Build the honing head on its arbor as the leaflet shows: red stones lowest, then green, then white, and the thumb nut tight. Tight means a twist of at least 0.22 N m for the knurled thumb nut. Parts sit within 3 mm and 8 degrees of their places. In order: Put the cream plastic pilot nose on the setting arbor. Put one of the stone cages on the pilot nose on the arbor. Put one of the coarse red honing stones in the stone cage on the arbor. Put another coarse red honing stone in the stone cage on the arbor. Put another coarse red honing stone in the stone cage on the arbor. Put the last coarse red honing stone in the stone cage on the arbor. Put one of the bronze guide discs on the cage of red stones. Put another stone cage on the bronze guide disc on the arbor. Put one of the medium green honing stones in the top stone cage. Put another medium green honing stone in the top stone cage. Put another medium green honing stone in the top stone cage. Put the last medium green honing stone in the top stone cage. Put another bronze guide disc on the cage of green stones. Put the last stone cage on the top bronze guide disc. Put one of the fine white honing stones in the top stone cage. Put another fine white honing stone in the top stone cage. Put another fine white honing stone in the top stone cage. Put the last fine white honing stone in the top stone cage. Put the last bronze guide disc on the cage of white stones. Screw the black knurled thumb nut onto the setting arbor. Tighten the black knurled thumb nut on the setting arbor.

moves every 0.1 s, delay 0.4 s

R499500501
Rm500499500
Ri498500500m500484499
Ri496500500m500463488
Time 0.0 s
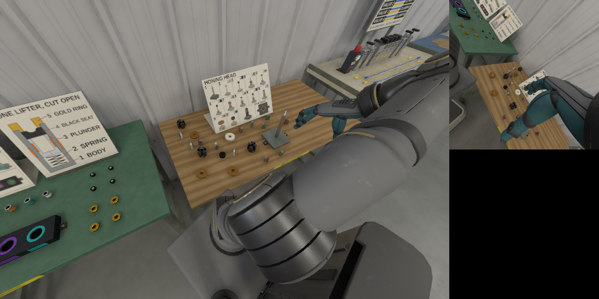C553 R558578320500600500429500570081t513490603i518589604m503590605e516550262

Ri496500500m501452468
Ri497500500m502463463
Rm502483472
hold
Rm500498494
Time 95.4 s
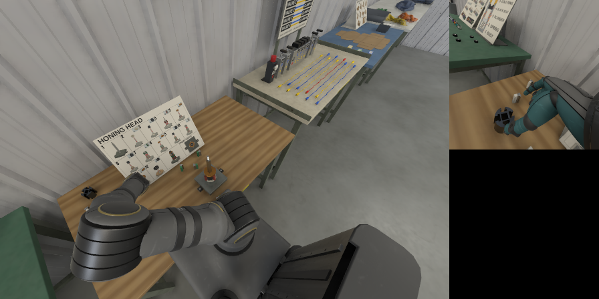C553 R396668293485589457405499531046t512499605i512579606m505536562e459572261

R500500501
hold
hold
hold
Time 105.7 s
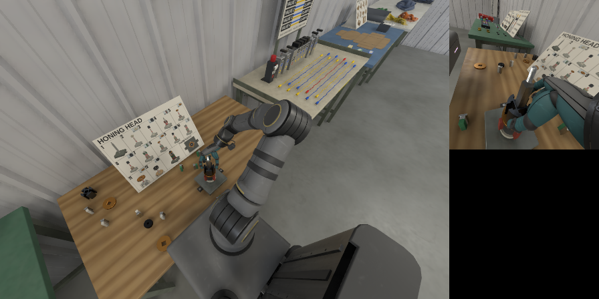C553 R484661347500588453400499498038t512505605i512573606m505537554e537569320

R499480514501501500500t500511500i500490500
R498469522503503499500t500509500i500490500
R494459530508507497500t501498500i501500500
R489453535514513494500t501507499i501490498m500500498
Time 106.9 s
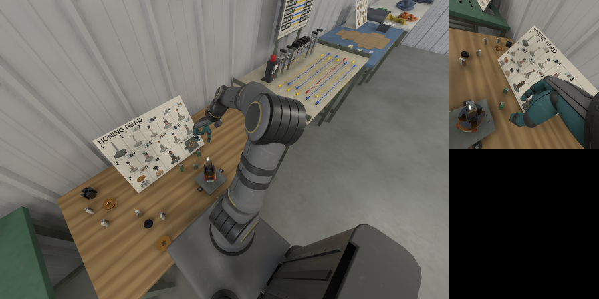C553 R477634367508598481405513529019t513517605i513560606m505536562e521552304

R479515517524520486500
R484531509521515492500
R490551501517508497500
R495567496512503501500e486511523
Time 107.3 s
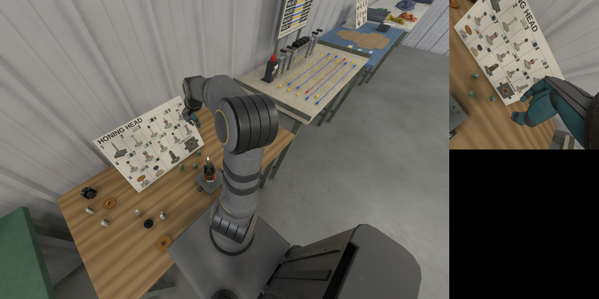C553 R469627380533595499427526563015t512520604i513558605m506536562e509550301

R498578493509499503500e485516530
R499581492507498505500e485522538
R500577493506497505500e486528541
R502569495505497504500
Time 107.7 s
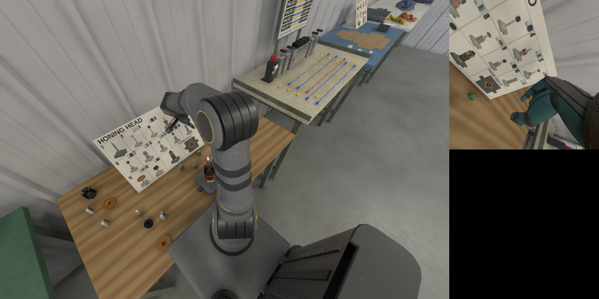C553 R463635385545588515444515582017t513519605i513560605m505536562e502551304

R504553498
R505536500502499502500
R504519501
hold
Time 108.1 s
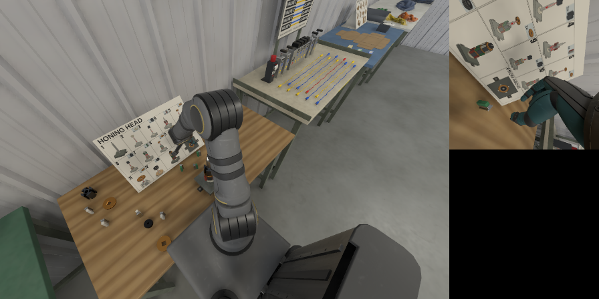C553 R462661383541588524444504582017t513519605i513560605m505536562e497558316

hold
hold
hold
hold
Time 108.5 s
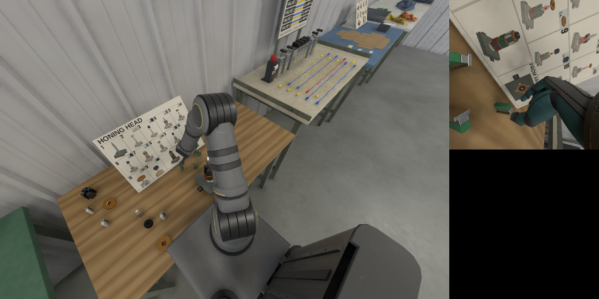C553 R464675383538588527442500582017t513519605i513560605m505536562e496566325

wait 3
R500509501500499500500t500506500i500496500
R501517502500498500500
R501521502t500506500i500496500
R501518501t500505500i500496500
Rt500505500i500496500
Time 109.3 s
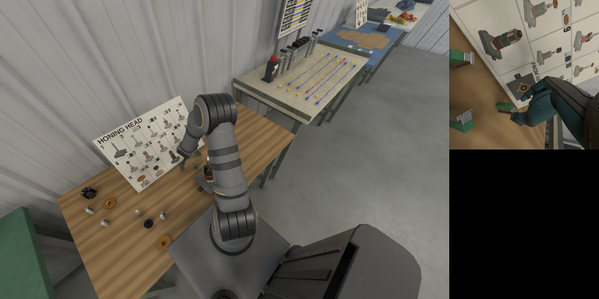C553 R464676383538588527442500581017t513519605i513560605m505536562e496566326

Rt500505500i500496500
Rt500505500i501496500
R500500500t500505500i501495500
Rt500505500
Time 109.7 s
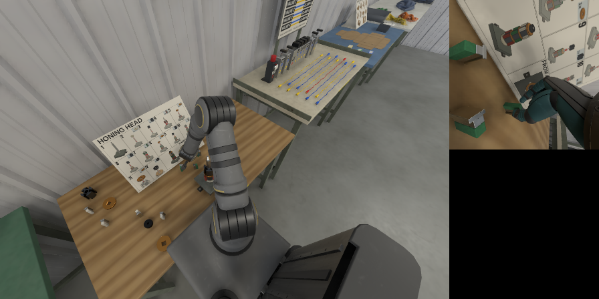C553 R464682383538588528441500580007t513526605i513555605m505536562e496570330

Rt500502500i500499500
Rt500505498i500496499m500500499
Rt501508496i501493497m500500497
Rt501508497
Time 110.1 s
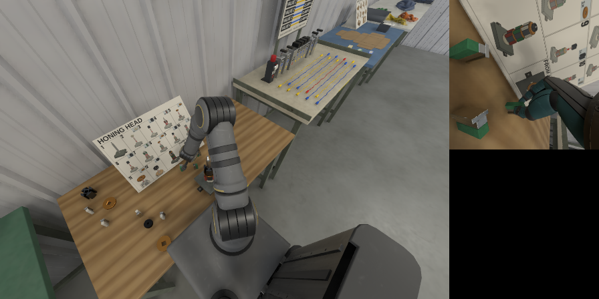C553 R464683383538588528441500580001t513530605i514551606m505536562e495571330

Rt501509497i501491497m500500497
Rm500500497
R500499501i501492498
R500493501m500500497
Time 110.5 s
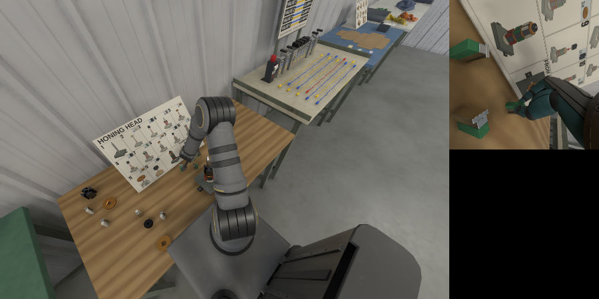C553 R464683383538588528441500580000t513532604i513550605m505537561e495571330

R500485500500501499500
R502473495500507499500
R504464490499516498500m500500498
R508459482498529498500
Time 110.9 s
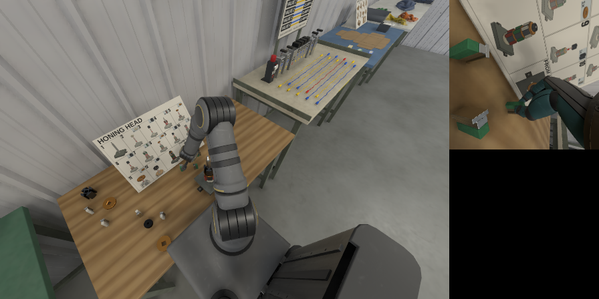C553 R464683383538588528441500580000t513532604i513550605m505537558e495571330

R511458476497539498500
R513460470496546498500m500501498
R515461468495549497500
R515462466493551498500e502492489
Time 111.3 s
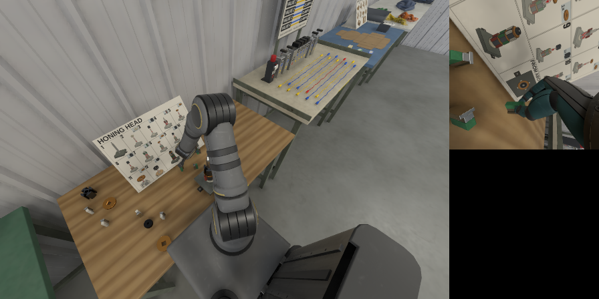C553 R465674381541588523450501586000t513532604i513550605m505537555e495566325

R516462466493551498500
R517464467493550499500
R517468469494546500500
R516480474495537500500
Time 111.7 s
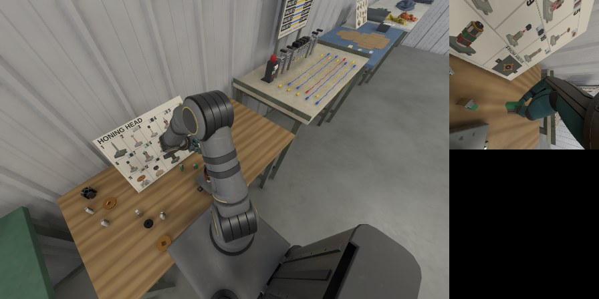C553 R470660371548588495501505600000t513532604i513550605m505538553e493559316

R515492479496527500500
R511503486498515500500
R508508492499507500500
hold
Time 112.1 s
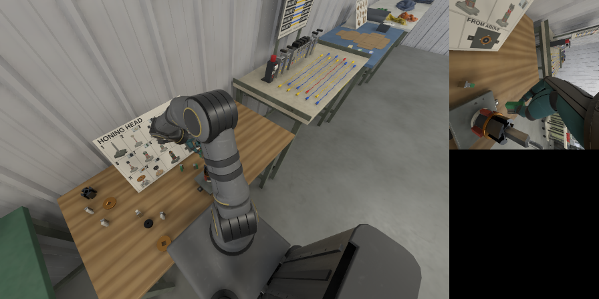C553 R475648358536586464555512583000t513532604i513550605m505538553e495556312

R502503499
hold
R500500500
hold
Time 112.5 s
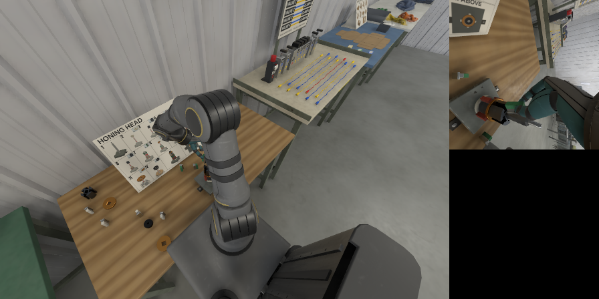C553 R479649353528586457569514571000t513532604i513550605m505538553e496555311

Rt500508498i501491497
hold
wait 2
R501502498504500499500
R501504496508500498500
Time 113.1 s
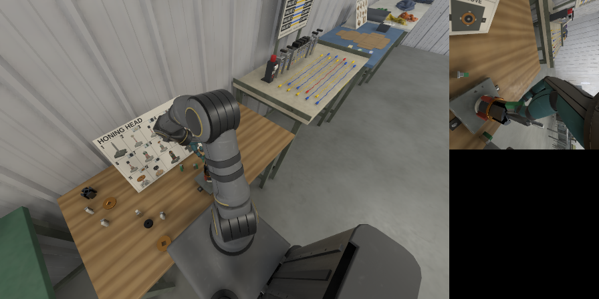C553 R479649353528585456569514571000t513532605i513550605m505538553e496556312

R501505496508500498500
R501504499
R502503502502500499500
R502501503
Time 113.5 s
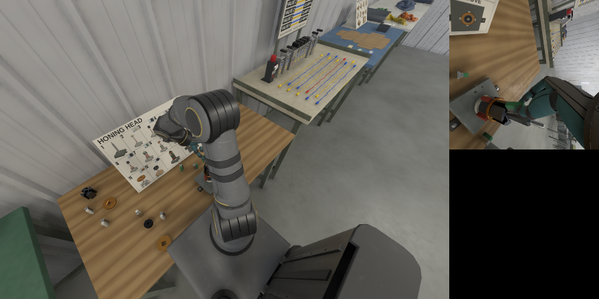C553 R479650352528586458569512571000t513532605i513550605m505538553e495556312

R501501501502500497500
R499501499505500495500
R497503497507500493500
R496504496508500492500
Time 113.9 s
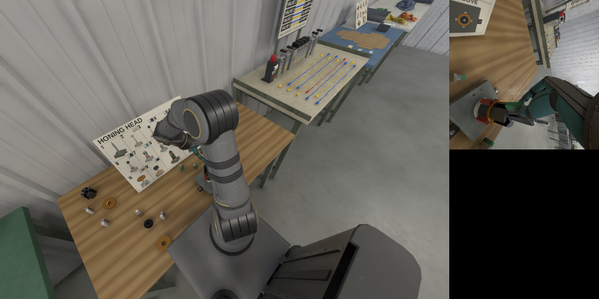C553 R480651352530588463569506572000t513532605i513550605m505538553e495555311

R497504496
R498502498503499497500
hold
hold
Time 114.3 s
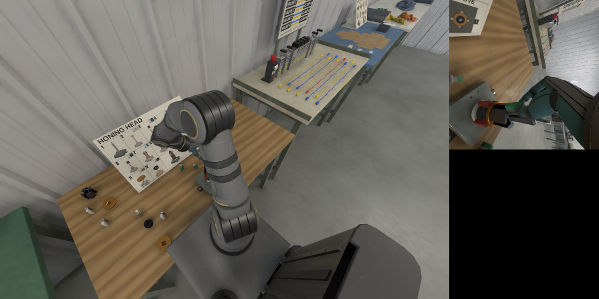C553 R479652352535588468569498572000t512532605i513550605m505538553e493556311

hold
R500507500502501500500t501507498i501493498m500500501
R499512500505502500500t501506498i501494498
R498512501t501505498m500499502
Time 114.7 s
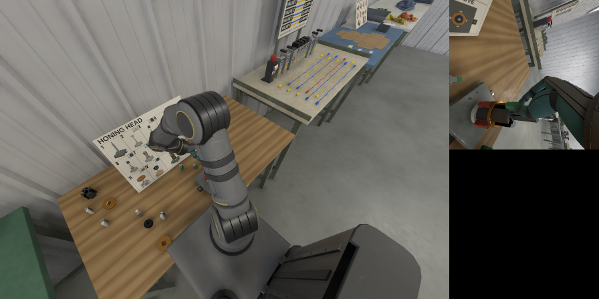C553 R479653351539588472568493572000t512532605i513550605m505538553e491557312

R497507503t501504499i501495499m500499502
R498506503m500499503e499505508
R499509502
R500513501m500500502
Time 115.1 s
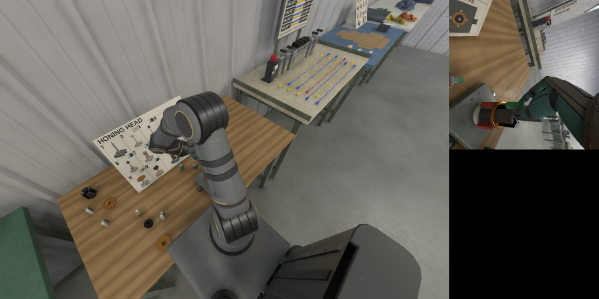C553 R479655351539589475569490571000t513532605i513550605m505538554e490558313

R500513500i500496499
R500509500m500500501
Rm500500501
hold
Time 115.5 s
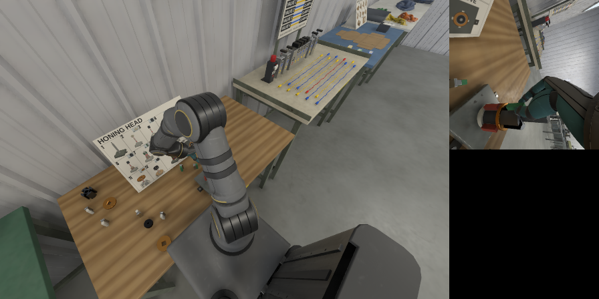C553 R478658352539589475570489571000t512531605i513550606m505537557e489560316

Rm500500501
hold
Rt501503499i500497499
R500500501t500501500i500499500
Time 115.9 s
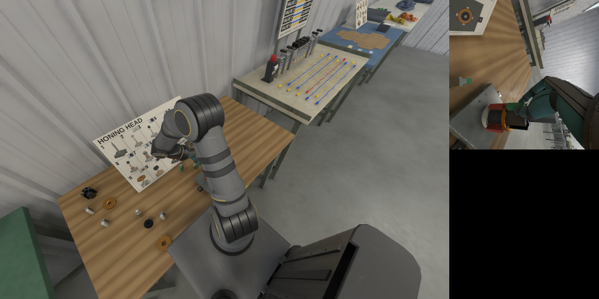C553 R478661352538589475570489571000t512531605i513550606m506537558e488561317

R500501501t500499500i500501500
Rt500499500i500501500m500500499
Rt500498500i500502500
R500499500t500497500i499503500
R500498501t501493500i500505500m500500501
R498494502t501489499i500509499m500500502
R496489505500501500500t501491499i500506499m500499503
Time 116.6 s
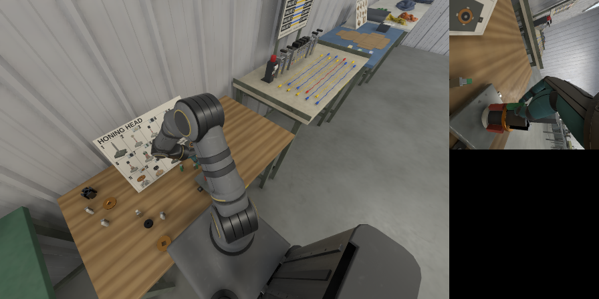C553 R478661352538589475570489571001t512530605i513551606m506537558e488562317

R492481508500506500500
R489477512500512500500t500498500m500500502
R489479514499523501500
R491485515498533501500m500501501
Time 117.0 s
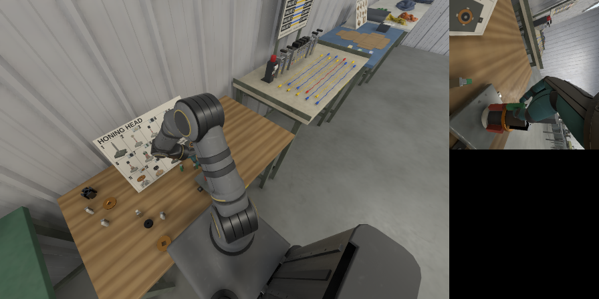C553 R478661352539589475570489571010t512524605i513556606m506537559e488561317

R495492513498542502500m500501501
R497496511498546502500e501524526
R498499509499548502500e505524526
R499499509499549502500
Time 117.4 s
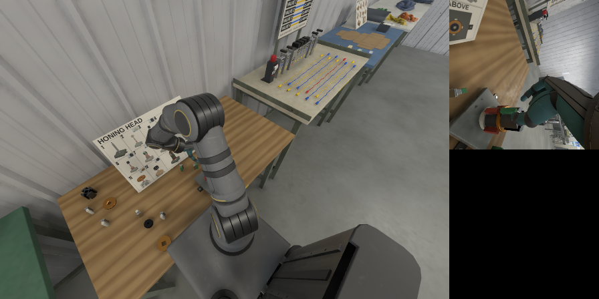C553 R475654355535589471578490562017t513519604i513560605m506536561e488562318

R499500508499549503500
R499501508500549503500
R498504507500549503500
R498511506501549503500
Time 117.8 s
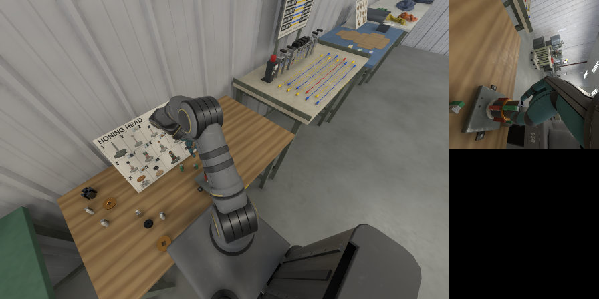C553 R472652358513589456599493514017t513519604i513560605m506537562e488569326

R498525506501549503500e522511513
R498539505501548502500
R496549504501543502500
R494551502501536502500
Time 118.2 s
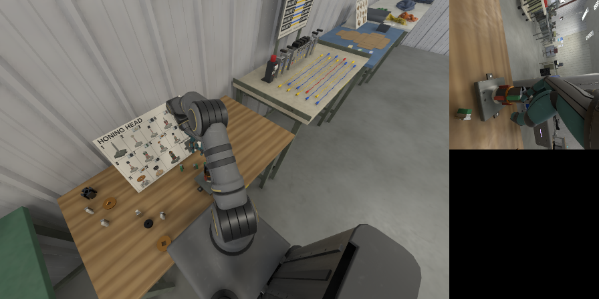C553 R471652361483589457590496456017t513519604i513560605m506537562e491575332

R493543500501524501500
R494531499501514501500
R495516499
hold
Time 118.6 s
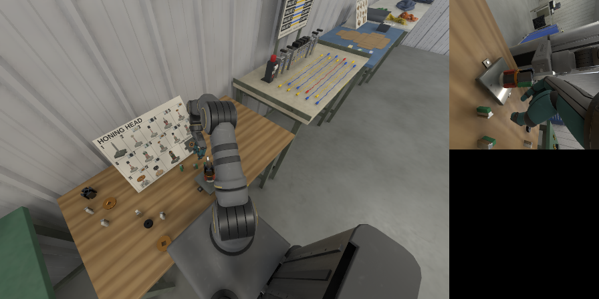C553 R469663363461589475552498414017t513519604i513560605m506537562e498579336

R499501500
hold
hold
hold
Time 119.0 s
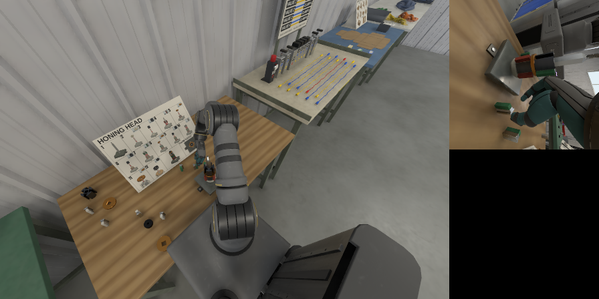C553 R466676364455588485531500405017t513519604i513560605m506537562e500584339

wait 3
R500509500500501500500t500505500i500496500
R499517499500502500500
R499521499t500505500i500496500
R499517499t500504500i500496500
R500509500t500504500i500496500
Rt500504500i500496500
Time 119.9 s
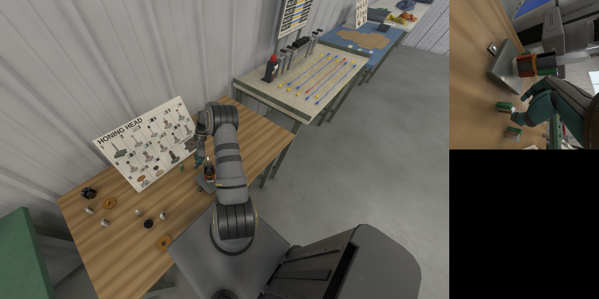C553 R466676364455588485531500405016t513519604i513560605m506537562e500584339

Rt500504500i500496500
Rt500504500i501496500
R500500500t500504500i501496500
Rt500505500i501496500
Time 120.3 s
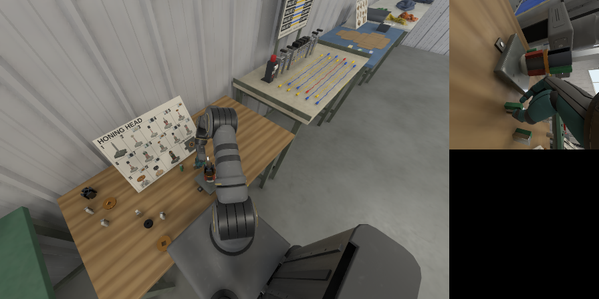C553 R466683363455588486530500404008t513525605i513554605m506537562e499588341

Rt500501500i500499500
Rt500504498i500496498m500500499
Rt501507497i501493497m500500497
hold
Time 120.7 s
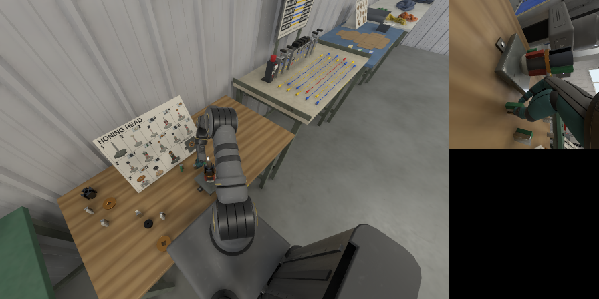C553 R466683364455588486529500404002t513529605i513550605m506537562e499588341

Rt501508498m500500497
R500498500m500500497
R500493501
R501485500m500500497e505490496
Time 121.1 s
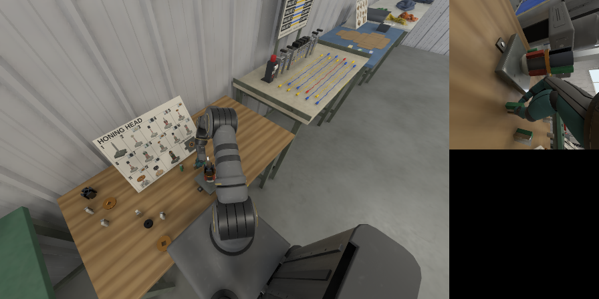C553 R466683363455588486529500404000t513530604i513549605m506537560e499588341

R503469499501497500500e506479491
R507455497502493501500e507469485
R513441496503486502500i501493498m500500498e507461479
R520436493504481504500
